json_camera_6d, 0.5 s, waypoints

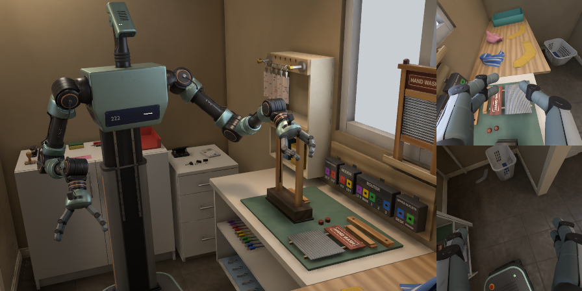R -464 296 1420, 19 92 -33, -98 18 -6, 126, tips 0 -80 143, 12 79 144, -12 79 144. L 294 30 1448, 36 74 -57, -93 32 -18, 33, tips 0 25 145, 12 -25 146, -12 -25 146. Base. Camera 803, -3 -95 -30
{"right": {"position": [-0.464, 0.296, 1.420], "rotation": [-0.008, -0.335, -0.942, -0.982, 0.183, -0.057], "gripper": 0.126, "thumb": [0.000, -0.080, 0.143], "index": [0.012, 0.079, 0.144], "middle": [-0.012, 0.079, 0.144]}, "left": {"position": [0.294, 0.030, 1.448], "rotation": [-0.052, -0.596, -0.801, -0.932, 0.318, -0.176], "gripper": 0.033, "thumb": [0.000, 0.025, 0.145], "index": [0.012, -0.025, 0.146], "middle": [-0.012, -0.025, 0.146]}, "base": [0.000, 0.000, 0.000]}

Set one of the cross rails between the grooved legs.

{"right": {"position": [-0.464, 0.296, 1.421], "rotation": [-0.008, -0.335, -0.942, -0.981, 0.183, -0.057], "gripper": 0.126, "thumb": [0.000, -0.080, 0.143], "index": [0.012, 0.079, 0.143], "middle": [-0.012, 0.079, 0.144]}, "left": {"position": [0.395, -0.061, 1.504], "rotation": [0.217, -0.502, -0.837, -0.926, 0.167, -0.340], "gripper": 0.033, "thumb": [0.000, 0.026, 0.145], "index": [0.012, -0.025, 0.146], "middle": [-0.012, -0.025, 0.146]}, "base": [0.000, 0.000, 0.000]}
